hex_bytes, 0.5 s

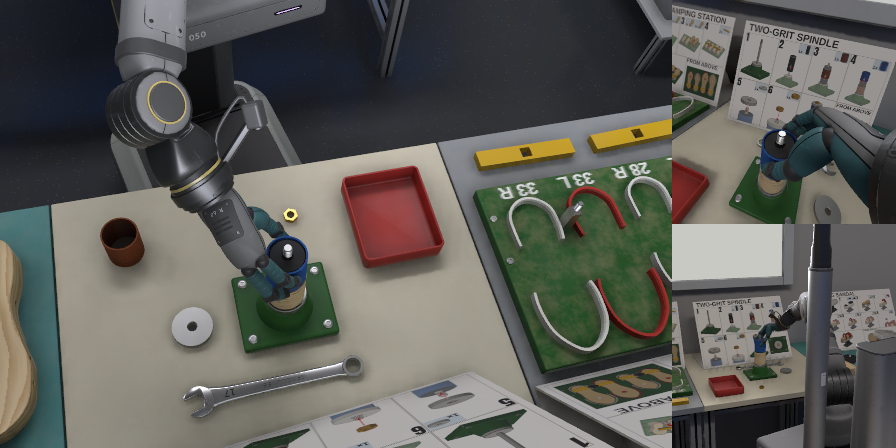R 4 680 321, 56 82 11, 19 0 -98, 40, tips 13 13 105, 18 65 106, 3 66 105. Camera 824, 8 88 47, 100 -9 0

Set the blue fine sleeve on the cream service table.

9837A153E800800800B0D800800800800800800800800800
